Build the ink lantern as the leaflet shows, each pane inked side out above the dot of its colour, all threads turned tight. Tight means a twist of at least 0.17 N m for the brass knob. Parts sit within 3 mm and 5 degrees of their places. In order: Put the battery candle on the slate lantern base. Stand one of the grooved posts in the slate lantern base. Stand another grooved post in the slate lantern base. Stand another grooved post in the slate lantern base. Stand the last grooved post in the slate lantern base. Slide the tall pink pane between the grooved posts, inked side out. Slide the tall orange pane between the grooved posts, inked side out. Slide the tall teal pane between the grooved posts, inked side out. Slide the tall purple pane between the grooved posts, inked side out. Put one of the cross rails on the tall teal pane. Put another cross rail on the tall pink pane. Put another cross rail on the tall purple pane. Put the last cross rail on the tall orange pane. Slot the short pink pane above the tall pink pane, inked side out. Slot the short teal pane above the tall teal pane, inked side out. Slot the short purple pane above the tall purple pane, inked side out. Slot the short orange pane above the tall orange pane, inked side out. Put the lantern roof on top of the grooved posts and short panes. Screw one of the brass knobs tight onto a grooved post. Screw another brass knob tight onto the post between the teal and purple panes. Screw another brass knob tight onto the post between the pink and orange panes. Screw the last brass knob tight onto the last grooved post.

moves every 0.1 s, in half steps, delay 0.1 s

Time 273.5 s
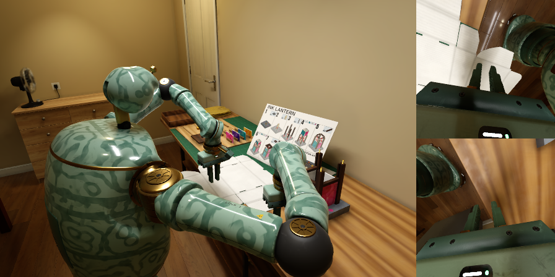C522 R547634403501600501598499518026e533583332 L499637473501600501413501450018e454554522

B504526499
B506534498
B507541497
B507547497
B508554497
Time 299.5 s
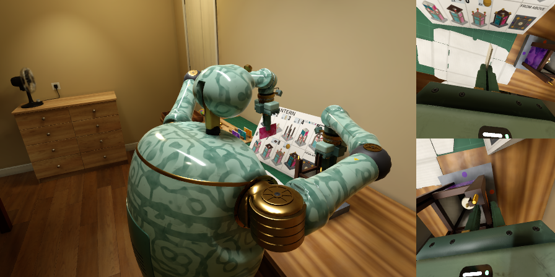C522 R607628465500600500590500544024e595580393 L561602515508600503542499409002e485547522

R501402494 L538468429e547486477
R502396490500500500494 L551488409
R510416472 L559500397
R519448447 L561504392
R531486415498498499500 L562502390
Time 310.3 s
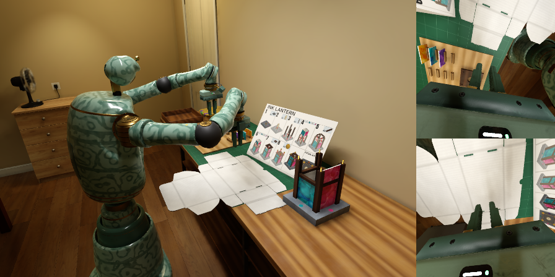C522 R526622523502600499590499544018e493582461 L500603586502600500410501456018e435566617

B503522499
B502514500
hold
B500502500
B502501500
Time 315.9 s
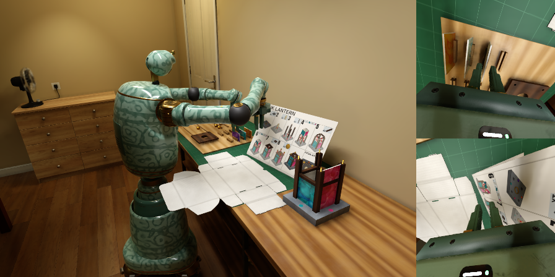C522 R561622570502600499590499543018e528582507 L536649629501600499409501458018e473596666

L500518500
hold
hold
hold
L497498501500500500482
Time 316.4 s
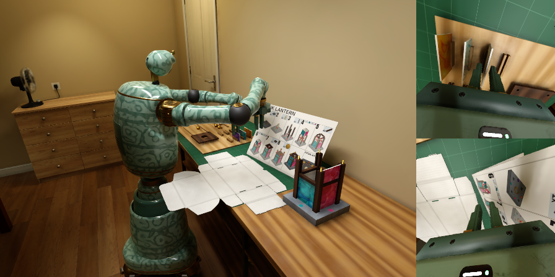C522 R561622570502600499590499543018e528582507 L536653629502600499409501458018e473597666

L497500501
L500500500
hold
hold
hold
R495484522 L496468505500504500500
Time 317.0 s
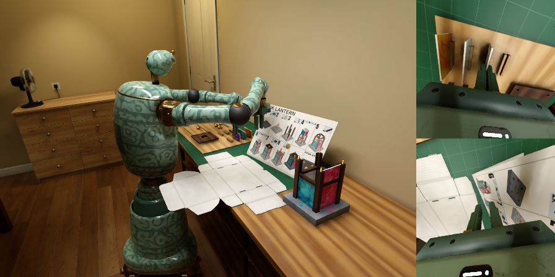C522 R561622570502600499590499543018e528582507 L536653629501600499409501458002e473597666

R489476545 L492436514498508499500
R479490576 L479424537498520499500
R476516599 L465428559499534502500
R473534610 L455436583498548504500
R471538614 L445444598498556505500
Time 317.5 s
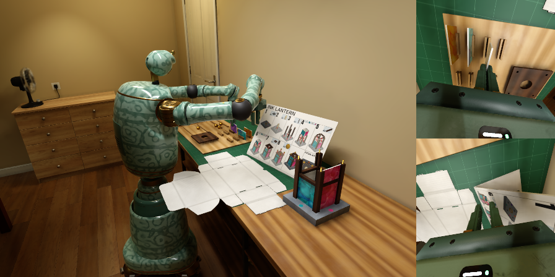C522 R557622588502600499590499543018e532580524 L531637639502600499403502476002e468589680

R470538616 L441448603498560504500
R472538617 L441450603498560504500
R473540615500502500500 L441448603498560504500
R473542610 L440448605498562504500
R476542594 L440448605498562504500
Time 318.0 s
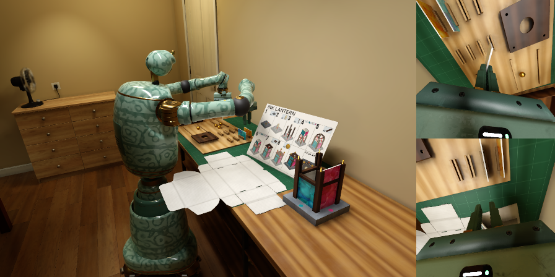C522 R549634621501600498591500542018e532585552 L515622668499600497406500535002e452585700

R481544572 L440448605497560503500e436474550
R490536542 L441448603497560503500e431460546
R497526516 L441450603497560503500e432452540
R499512502 L443450599497558503500e436448531
R498504499503500499500 L449454591497554503500e440452522
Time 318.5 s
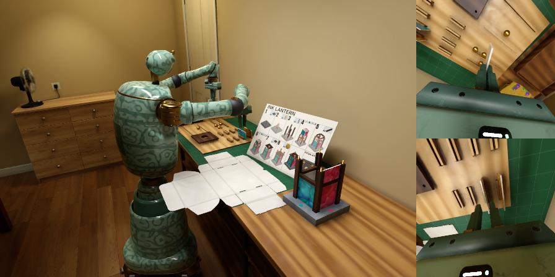C522 R547642632501600498591500542018e529590562 L501610693496600496434500575002e434576712

L460462570497542501500e455460513
R501500498 L473476545497526501500e471476507
L487488520499512502500
L495496506
hold
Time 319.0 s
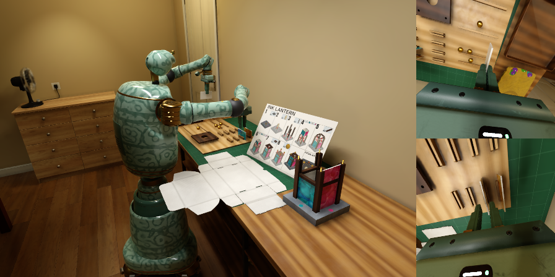C522 R547643632501600499591499542018e529590562 L493603707493600496457501590002e428570714

hold
R499514502
R499532502500498500500
R497540501
R497538501
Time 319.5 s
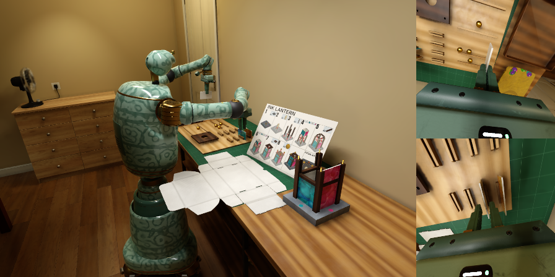C522 R547648632501600499590499543018e528594562 L493603707493600496457501590002e428570714

R497528501502500501500
R498518499
hold
hold
R500500500
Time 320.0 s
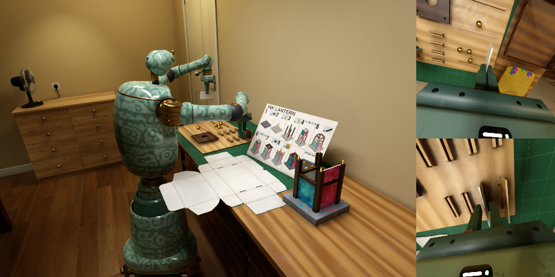C522 R547653632501600500590499543018e528596562 L493603707494600496457501590002e428570714

R500500500500500500482
hold
hold
hold
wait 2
R496468498
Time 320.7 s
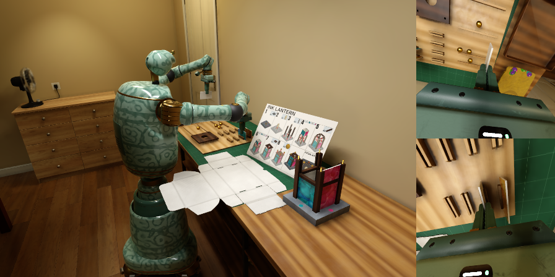C522 R547653632501600500590499543002e528597562 L493603707493600496457501590002e428570714

R493436501
R479412504
R464404506502500501500
R450400509504500502500
R439400510503500503500
